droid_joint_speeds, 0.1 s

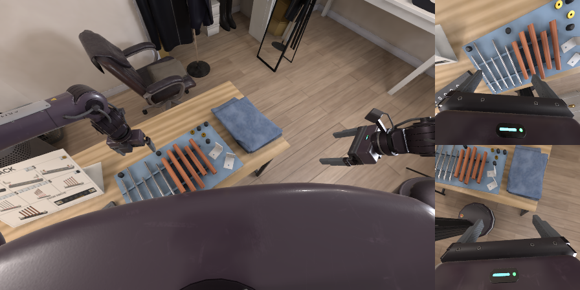R joints 67 124 -91 127 -44 18 51, 299 -416 403, 35 35 -87, 71 -71 0, 110. L joints 77 57 -99 102 -71 -11 134, 435 268 289, 0 0 -100, 0 -100 0, 110. Torso joints 930. Base. Head -8 64. Camera 118 -11 900, 44 -6 -90, -14 -99 0

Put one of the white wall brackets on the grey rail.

[0.00, 0.00, 0.01, 0.01, 0.00, -0.01, 0.01, 0.00, 0.00, 0.01, 0.00, -0.01, 0.01, 0.01, -0.01, 0.00, 0.000, 0.045, -0.028, -0.25, 0.00, 0.00]
